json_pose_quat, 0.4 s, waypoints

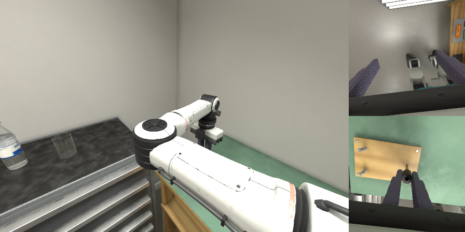R 443 -475 114, 0 0 -100, -100 1 0, 21. L 409 163 316, 0 0 -100, 0 -100 0, 128. Base. Head -40 25. Camera 141 -59 556, 70 -58 -42, -64 -77 0
{"right": {"position": [0.443, -0.475, 0.114], "rotation": [0.001, 0.703, -0.711, -0.003], "gripper": 0.021}, "left": {"position": [0.409, 0.163, 0.316], "rotation": [0.000, 1.000, 0.001, 0.000], "gripper": 0.128}, "base": [0.000, 0.000, 0.000], "head": [-0.696, 0.437]}

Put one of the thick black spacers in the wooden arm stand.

{"right": {"position": [0.443, -0.475, 0.110], "gripper": 0.000}}
